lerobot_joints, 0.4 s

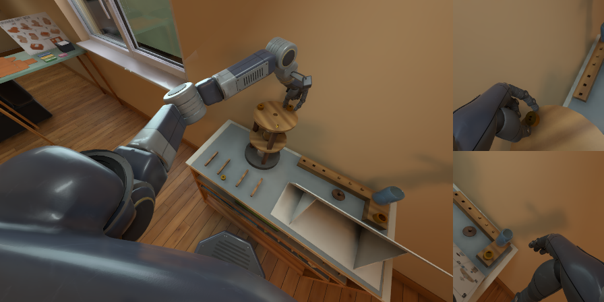R joints 86 57 -37 83 61 -96 -30, 392 -572 300, 0 0 -100, 100 0 0, 96, tips 15 -12 123, 21 106 124, 4 106 125, -13 107 122, -28 104 102. L joints 8 84 -66 51 72 -67 -4, 662 -17 325, 0 0 -100, -74 68 0, 7, tips -1 -31 124, 31 -61 126, 6 -45 69, -10 -42 62, -22 -41 56. Torso joints 653. Base. Head 23 55. Camera 101 26 723, 53 23 -82, 39 -92 0
{"right_j1.pos": 85.9, "right_j2.pos": 57.3, "right_j3.pos": -36.9, "right_j4.pos": 82.6, "right_j5.pos": 60.9, "right_j6.pos": -95.5, "right_j7.pos": -29.6, "right_grip.pos": 100, "right_thumb_x.pos": 15.0, "right_thumb_y.pos": -12.0, "right_thumb_z.pos": 123.1, "right_index_x.pos": 21.1, "right_index_y.pos": 105.7, "right_index_z.pos": 124.2, "right_middle_x.pos": 4.0, "right_middle_y.pos": 106.3, "right_middle_z.pos": 125.3, "right_ring_x.pos": -12.5, "right_ring_y.pos": 106.7, "right_ring_z.pos": 121.6, "right_little_x.pos": -28.1, "right_little_y.pos": 104.4, "right_little_z.pos": 102.2, "left_j1.pos": 7.9, "left_j2.pos": 84.0, "left_j3.pos": -66.1, "left_j4.pos": 50.6, "left_j5.pos": 72.0, "left_j6.pos": -67.1, "left_j7.pos": -3.8, "left_grip.pos": 7, "left_thumb_x.pos": -0.9, "left_thumb_y.pos": -31.3, "left_thumb_z.pos": 123.9, "left_index_x.pos": 31.4, "left_index_y.pos": -61.1, "left_index_z.pos": 125.7, "left_middle_x.pos": 6.2, "left_middle_y.pos": -44.5, "left_middle_z.pos": 69.4, "left_ring_x.pos": -9.6, "left_ring_y.pos": -41.5, "left_ring_z.pos": 62.3, "left_little_x.pos": -21.9, "left_little_y.pos": -41.0, "left_little_z.pos": 56.1, "t1.pos": 652.7, "forward.pos": 0.0, "left.pos": 0.0, "turn_left.pos": 0.0, "pan.pos": 23.1, "tilt.pos": 54.9}

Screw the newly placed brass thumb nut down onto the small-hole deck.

{"right_j1.pos": 85.9, "right_j2.pos": 57.3, "right_j3.pos": -36.9, "right_j4.pos": 82.7, "right_j5.pos": 60.9, "right_j6.pos": -95.6, "right_j7.pos": -29.6, "right_grip.pos": 100, "right_thumb_x.pos": 14.9, "right_thumb_y.pos": -12.0, "right_thumb_z.pos": 123.1, "right_index_x.pos": 21.1, "right_index_y.pos": 105.6, "right_index_z.pos": 124.3, "right_middle_x.pos": 3.9, "right_middle_y.pos": 106.3, "right_middle_z.pos": 125.3, "right_ring_x.pos": -12.6, "right_ring_y.pos": 106.7, "right_ring_z.pos": 121.6, "right_little_x.pos": -28.2, "right_little_y.pos": 104.3, "right_little_z.pos": 102.2, "left_j1.pos": 8.0, "left_j2.pos": 83.8, "left_j3.pos": -66.1, "left_j4.pos": 50.8, "left_j5.pos": 71.9, "left_j6.pos": -67.1, "left_j7.pos": -3.8, "left_grip.pos": 17, "left_thumb_x.pos": 15.4, "left_thumb_y.pos": -25.5, "left_thumb_z.pos": 124.1, "left_index_x.pos": 14.5, "left_index_y.pos": -66.2, "left_index_z.pos": 125.8, "left_middle_x.pos": 6.2, "left_middle_y.pos": -44.5, "left_middle_z.pos": 69.5, "left_ring_x.pos": -9.7, "left_ring_y.pos": -41.6, "left_ring_z.pos": 62.4, "left_little_x.pos": -21.6, "left_little_y.pos": -41.0, "left_little_z.pos": 55.7, "t1.pos": 652.7, "forward.pos": -0.1, "left.pos": -0.1, "turn_left.pos": 0.0, "pan.pos": 23.1, "tilt.pos": 54.9}
